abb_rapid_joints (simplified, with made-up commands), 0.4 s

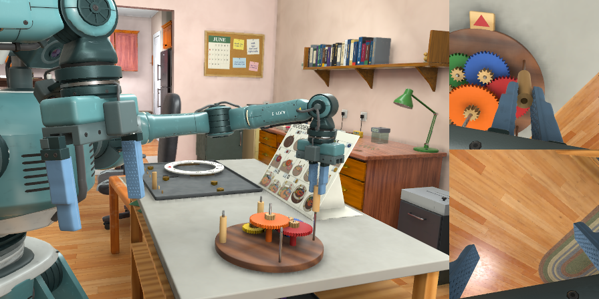R joints 140 51 -110 118 -60 91 -117, 363 -199 283, 12 0 -99, 0 100 0, 110. L joints 92 56 -80 69 -93 102 77, 531 427 160, 0 0 -100, 90 -44 0, 16. Torso joints 322. Base. Camera 637 -559 424, -34 93 -17, 94 35 3
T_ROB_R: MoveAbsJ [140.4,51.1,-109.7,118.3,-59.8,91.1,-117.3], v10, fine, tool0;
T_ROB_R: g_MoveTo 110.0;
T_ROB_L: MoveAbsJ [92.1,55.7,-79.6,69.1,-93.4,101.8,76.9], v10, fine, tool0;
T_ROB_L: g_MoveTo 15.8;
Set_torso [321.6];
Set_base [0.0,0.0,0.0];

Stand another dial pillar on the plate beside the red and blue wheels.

T_ROB_L: MoveAbsJ [91.7,55.9,-79.6,69.5,-93.4,101.4,77.1], v10, fine, tool0;
T_ROB_L: g_MoveTo 0.0;
Set_base [-0.2,0.0,0.0];
